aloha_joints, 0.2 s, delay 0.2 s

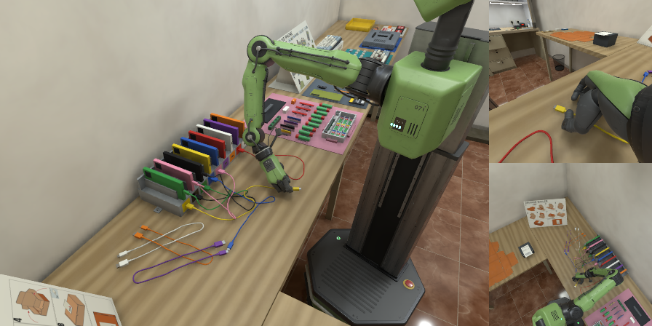R joints -58 111 112 32 86, 289 -255 18, -40 36 -84, 63 77 3, 12, tips 17 28 106, 17 67 107, 6 44 74, -10 40 66. Torso joints 636. Base. Camera 963 225 789, -53 -57 -63, -71 70 -2
[-1.015, 1.944, 1.951, 0.564, 1.505, 0.13, 0.017, 0.028, 0.106, 0.017, 0.067, 0.107, 0.006, 0.044, 0.074, -0.010, 0.040, 0.066, 0.636, 0.000, 0.000, 0.000]

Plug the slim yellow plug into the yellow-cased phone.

[-1.057, 1.937, 2.030, 0.425, 1.443, 0.14, 0.017, 0.027, 0.106, 0.017, 0.066, 0.107, 0.006, 0.044, 0.074, -0.010, 0.040, 0.066, 0.636, 0.000, 0.000, 0.000]
